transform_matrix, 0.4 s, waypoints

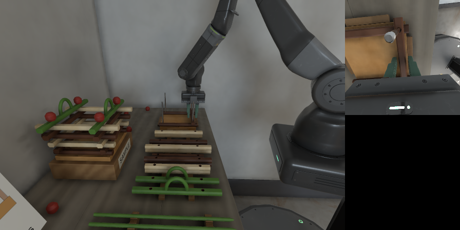R 513 -191 42, 0 0 -100, -96 -29 0, 27. Base. Camera 331 597 397, 31 -86 -40, -94 -34 -1
matrix: 0.288 -0.958 0.002 0.513 -0.958 -0.288 -0.001 -0.191 0.001 -0.002 -1.000 0.042; gripper: 0.027
base: 0.000 0.000 0.000

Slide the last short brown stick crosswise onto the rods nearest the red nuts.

matrix: 0.542 -0.841 0.004 0.511 -0.841 -0.542 0.001 -0.166 0.001 -0.004 -1.000 0.139
